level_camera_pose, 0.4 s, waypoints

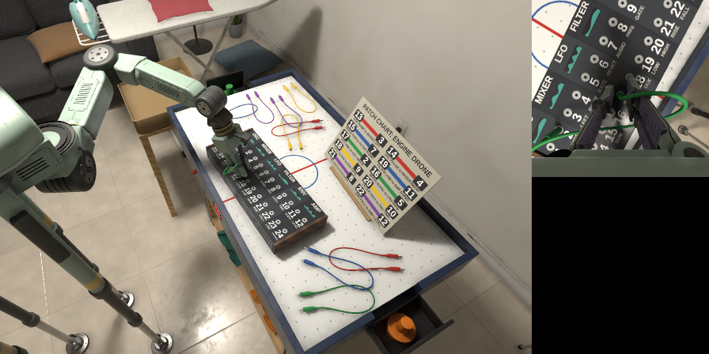R -70 820 694, 32 93 -20, -52 0 -85, 21. Base. Camera 1660, 0 78 63, 100 0 0
R482705423532593480448500415021 B500500500

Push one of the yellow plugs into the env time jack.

R481704424530593481448500415021
